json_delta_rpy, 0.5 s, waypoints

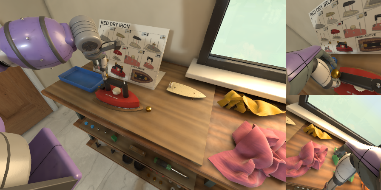R 462 -202 218, 0 0 -100, 100 0 0, 96, tips 15 -12 123, 21 106 124, 4 106 125, -13 107 122. L 419 486 147, -1 0 -100, -57 -82 0, 33, tips 15 -22 125, 24 -70 126, 6 -70 125, -10 -41 64. Base. Head 41 43. Camera 174 54 458, 55 48 -68, 65 -76 0

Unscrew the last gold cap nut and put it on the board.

{"right": {"position": {"x": 0.3, "y": -0.2, "z": 0.1}, "rotation": {"roll": -0.1, "pitch": 0.0, "yaw": 0.0}}, "left": {"position": {"x": 0.1, "y": 0.0, "z": -0.5}, "rotation": {"roll": -0.4, "pitch": -0.6, "yaw": -60.3}, "grip": 0.35, "thumb": {"thumb_x": 0.1, "thumb_y": 0.5, "thumb_z": 0.0}, "index": {"index_x": 0.0, "index_y": -0.5, "index_z": 0.0}, "middle": {"middle_x": 0.0, "middle_y": -0.1, "middle_z": 0.0}, "ring": {"ring_x": 0.0, "ring_y": -0.2, "ring_z": 1.6}}, "base": {"forward": 0.0, "left": 0.2, "turn_left": 0.0}, "head": {"pan": -0.1, "tilt": 0.0}}
